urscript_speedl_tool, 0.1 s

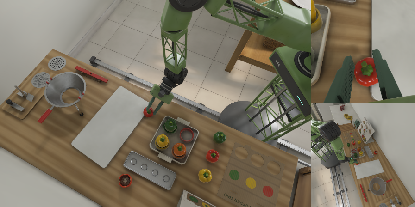R -22 1003 442, -52 57 -63, -85 -41 33, 33. Base. Camera 1055, 0 90 44, 100 -1 0

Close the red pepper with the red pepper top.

speedl(in_tool([-0.032, -0.002, 0.034, 0.00, 0.00, 0.00]), a=5)
rq_move(183)
set_base([0.000, 0.000, 0.00])
